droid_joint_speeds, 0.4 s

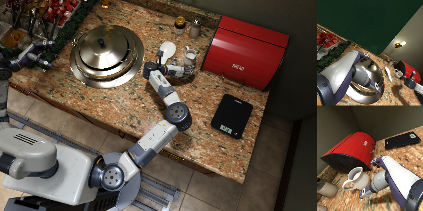R joints 96 38 -113 82 -147 94 3, 719 -390 95, 82 -30 -49, -34 -94 0, 96, tips 15 -12 123, 21 105 124, 4 106 125, -13 106 122, -28 104 102. L joints 27 53 4 120 -99 58 -112, 536 238 263, 23 -92 -32, -97 -22 -8, 96, tips 15 12 123, 21 -106 124, 4 -106 125, -13 -107 122, -28 -104 102. Torso joints 653. Base. Camera 98 -419 1077, 33 11 -94, 22 -98 -4

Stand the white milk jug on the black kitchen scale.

[-0.20, -0.24, 0.00, -0.64, -0.03, -0.37, -0.09, 0.13, 0.001, 0.020, 0.001, 0.000, -0.020, 0.002, 0.000, -0.017, 0.000, 0.000, -0.018, 0.000, 0.000, -0.012, 0.006, 0.00, 0.00, 0.00, 0.00, 0.00, 0.00, 0.00, 0.00, 0.000, 0.000, 0.000, 0.000, 0.000, 0.000, 0.000, 0.000, 0.000, 0.000, 0.000, 0.000, 0.000, 0.000, 0.000, 0.000, 0.000, 0.000, 0.000]
